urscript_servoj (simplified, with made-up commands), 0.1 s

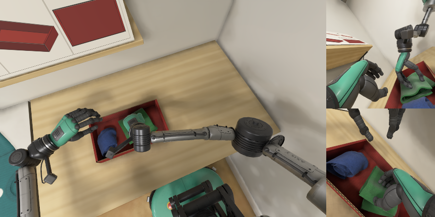R joints 62 -2 -74 79 21 -82 63, 494 154 36, -6 -3 -100, 98 18 -6, 40, tips 15 19 124, 21 74 125, 4 74 125, -12 75 121, -27 77 109. L joints 37 51 -26 68 144 -74 -93, 543 269 137, 23 -73 -65, -21 61 -76, 37, tips 15 -21 124, 21 -73 125, 4 -73 125, -13 -73 122, -27 -75 110. Torso joints 240. Base. Camera 300 103 676, 35 -14 -93, -38 -93 0
right: servoj([1.0816, -0.0371, -1.2989, 1.3742, 0.3729, -1.4362, 1.1001])
right: rq_move(149)
right: set_thumb([0.015, 0.019, 0.124])
right: set_index([0.021, 0.074, 0.125])
right: set_middle([0.004, 0.074, 0.125])
right: set_ring([-0.012, 0.075, 0.121])
right: set_little([-0.027, 0.077, 0.109])
left: servoj([0.6520, 0.8941, -0.4565, 1.1797, 2.5050, -1.2978, -1.6146])
left: rq_move(157)
left: set_thumb([0.015, -0.021, 0.124])
left: set_index([0.021, -0.073, 0.125])
left: set_middle([0.004, -0.073, 0.125])
left: set_ring([-0.013, -0.073, 0.122])
left: set_little([-0.027, -0.075, 0.110])
set_torso([0.240])
set_base([0.000, 0.000, 0.0000])

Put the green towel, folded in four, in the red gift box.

right: rq_move(169)
right: set_thumb([0.015, 0.024, 0.124])
right: set_index([0.021, 0.070, 0.125])
right: set_middle([0.004, 0.070, 0.125])
right: set_ring([-0.012, 0.070, 0.121])
right: set_little([-0.027, 0.073, 0.109])
left: rq_move(158)
left: set_ring([-0.012, -0.073, 0.122])
set_base([0.000, 0.000, -0.0003])
